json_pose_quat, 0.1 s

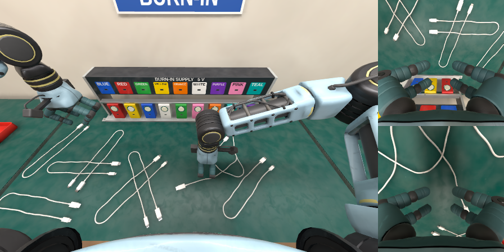R 329 -65 57, -1 -7 -100, -99 11 0, 33, tips 19 -24 109, 19 25 109, -19 25 110, -19 -25 110. L 407 346 212, 0 0 -100, 0 100 0, 33, tips 19 25 110, 19 -25 110, -19 -25 110, -19 25 110. Base. Head 0 50. Camera 130 1 521, 64 0 -77, 0 -100 0
{"right": {"position": [0.329, -0.065, 0.057], "rotation": [0.026, 0.667, -0.744, 0.025], "gripper": 0.033, "thumb": [0.019, -0.024, 0.109], "index": [0.019, 0.025, 0.109], "middle": [-0.019, 0.025, 0.110], "ring": [-0.019, -0.025, 0.110]}, "left": {"position": [0.407, 0.346, 0.212], "rotation": [0.001, 0.001, -1.000, 0.000], "gripper": 0.033, "thumb": [0.019, 0.025, 0.110], "index": [0.019, -0.025, 0.110], "middle": [-0.019, -0.025, 0.110], "ring": [-0.019, 0.025, 0.110]}, "base": [0.000, 0.000, 0.000], "head": [0.001, 0.874]}

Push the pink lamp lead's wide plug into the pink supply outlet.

{"right": {"position": [0.292, -0.028, 0.053], "rotation": [0.020, 0.782, -0.623, 0.019], "index": [0.019, 0.025, 0.110], "middle": [-0.019, 0.026, 0.110], "ring": [-0.019, -0.026, 0.110]}, "left": {"rotation": [0.001, 0.001, -1.000, 0.001], "gripper": 0.034}, "head": [0.000, 0.873]}
